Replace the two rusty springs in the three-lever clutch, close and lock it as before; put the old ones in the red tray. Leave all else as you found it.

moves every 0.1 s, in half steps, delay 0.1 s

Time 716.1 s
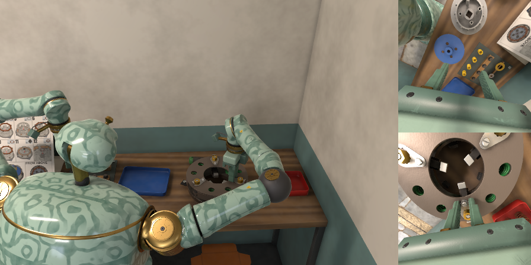C533 R534723512499600499545502589019e552669443 L390699507500600500459500591067e321662512

R500490500 L522504598497498505500
R500474500 L525504610499498504500
R491454497 L523502610499498504500
R477438493 L523502608
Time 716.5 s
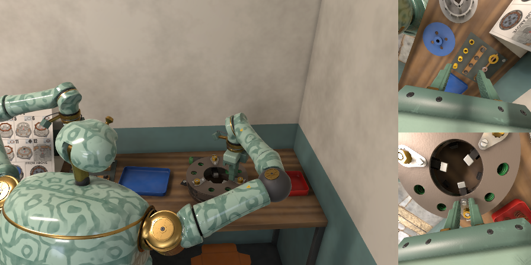C533 R534721513499600499545502589019e552668443 L394700524498600498458501591055e326662515

R457434491501500497500 L518502587501498502497
R437440487 L509502546
R425446484
R420448482
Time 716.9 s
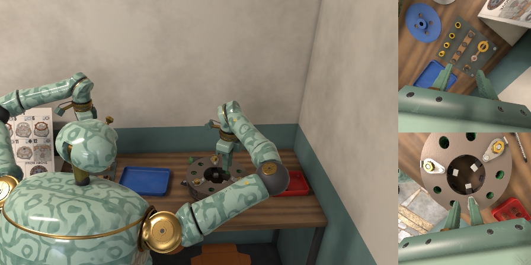C533 R526708511500600499545501589019e550662444 L398700541496600497457501590052e333660518

R439460486500500500500
R468480493
hold
hold
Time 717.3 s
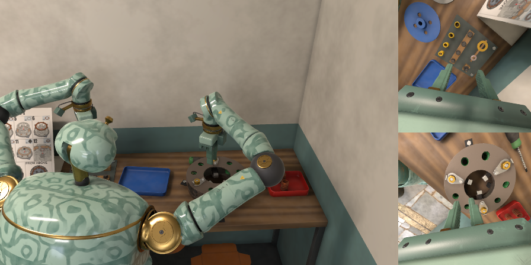C533 R514700509501600500545500589019e547657446 L398700541496600498457500590052e333660518

hold
hold
B500499499
B502495492
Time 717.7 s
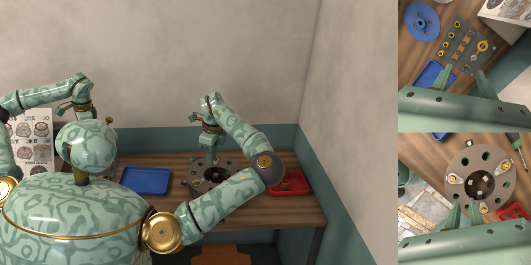C533 R514700509500600499545500589019e547657446 L398700541496600498457500590052e333660518

B505487478
B508478461
L508498498501500502500 B510469447
L505498496 B512463436
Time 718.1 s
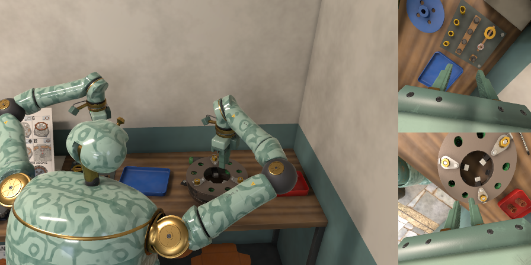C533 R528700501500600499552500586019e554657438 L415700543496600498464501593052e345660523

B513459430
B513458428
B513459430
B512462435
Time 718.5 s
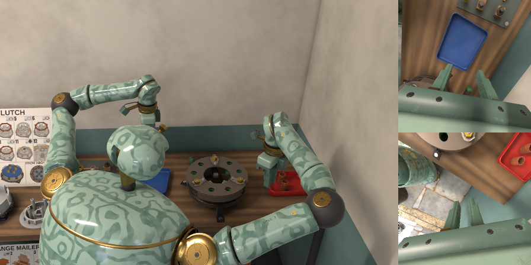C533 R563701476500600499568501573019e575657410 L461700539495600499484500599052e387660534

B510468444
B508475457
B506484473
B503494489
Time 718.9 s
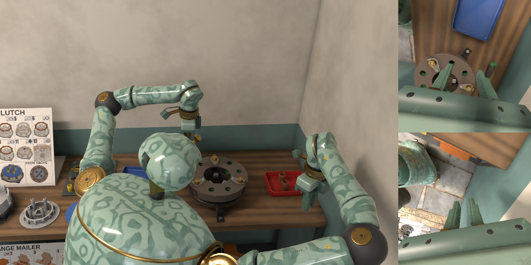C533 R585701452500600500578500562019e588657383 L493700531495600500499500600052e423660537

hold
hold
hold
hold
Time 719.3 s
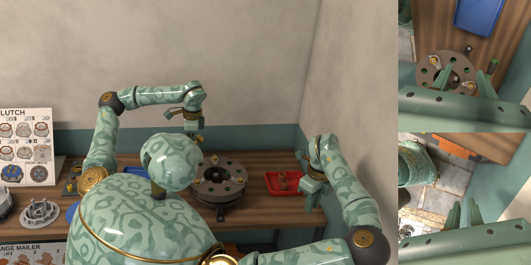C533 R585700452500600499579500562019e589657381 L494700531495600500500500600052e427660537

hold
hold
L524508541
L549520581
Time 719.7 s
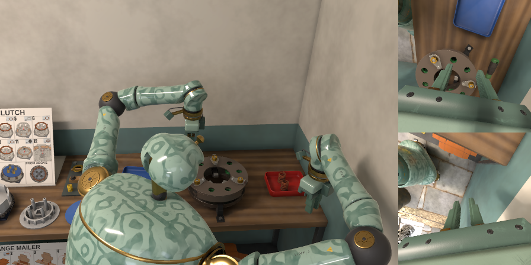C533 R586700451500600499579500562019e589657381 L495700531495600500500500600052e427660537

L560526600
L560528600
L554536596
L551552591
